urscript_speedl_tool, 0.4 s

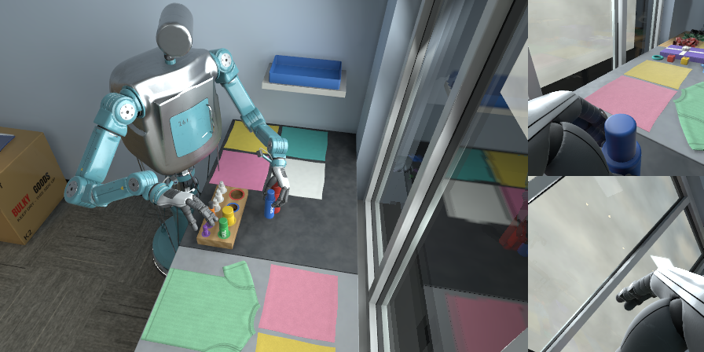R -154 810 676, 62 67 -42, 55 -74 -37, 96, tips 15 -12 123, 21 106 124, 4 106 125. L 48 1050 992, -46 77 -45, -70 0 72, 33, tips 15 -21 125, 21 -69 125, 4 -70 126. Base. Camera 1193, 1 68 73, 100 -2 0

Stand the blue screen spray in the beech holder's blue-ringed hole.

speedl(in_tool([0.000, 0.000, 0.000, 0.00, 0.00, 0.00]), a=5) # right
rq_move(0) # right
set_thumb([0.000, 0.000, 0.000]) # right
set_index([0.000, 0.000, 0.000]) # right
set_middle([0.000, 0.000, 0.000]) # right
speedl(in_tool([0.062, 0.177, 0.045, -0.15, -0.01, 0.20]), a=5) # left
rq_move(205) # left
set_thumb([0.000, 0.000, 0.000]) # left
set_index([0.000, 0.000, 0.000]) # left
set_middle([0.000, 0.000, 0.000]) # left
set_base([0.000, 0.000, 0.000])
